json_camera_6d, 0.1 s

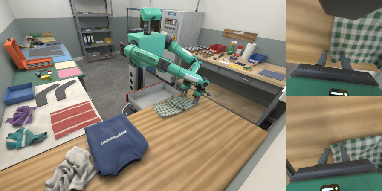R 479 59 1189, -10 82 56, -81 26 -52, 38. L 397 -1 1271, -6 84 53, -82 27 -51, 44. Base. Camera 1555, 3 -82 -58
{"right": {"position": [0.479, 0.059, 1.189], "rotation": [0.576, 0.506, -0.642, -0.811, 0.260, -0.523], "gripper": 0.038}, "left": {"position": [0.397, -0.001, 1.271], "rotation": [0.574, 0.468, -0.671, -0.816, 0.265, -0.513], "gripper": 0.044}, "base": [0.000, 0.000, 0.000]}

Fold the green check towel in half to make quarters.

{"right": {"position": [0.476, 0.064, 1.189], "rotation": [0.576, 0.514, -0.636, -0.810, 0.252, -0.529], "gripper": 0.031}, "left": {"position": [0.392, 0.002, 1.270], "rotation": [0.575, 0.461, -0.676, -0.815, 0.255, -0.519], "gripper": 0.035}, "base": [0.000, 0.000, 0.000]}
